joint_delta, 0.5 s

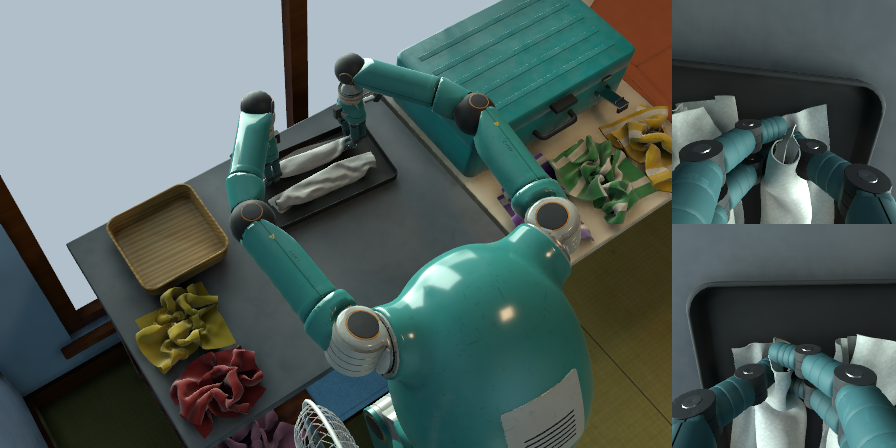R joints 113 38 -70 53 91 -96 -139, 638 -113 812, -11 1 -99, -99 2 11, 0, tips 0 -9 146, 12 -2 146, -12 4 147. L joints 115 37 -74 49 -87 95 36, 648 121 814, -11 1 -99, 99 -1 -11, 0, tips 0 6 147, 12 -6 148, -12 -5 148. Torso joints 350. Base. Camera -393 620 2466, 43 -29 -85, -53 -85 2

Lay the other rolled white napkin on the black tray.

R509460498412514465456500t500522488i500486492m500482491 L508455497399514535446500t500475486i500518491m500519491 B500500500
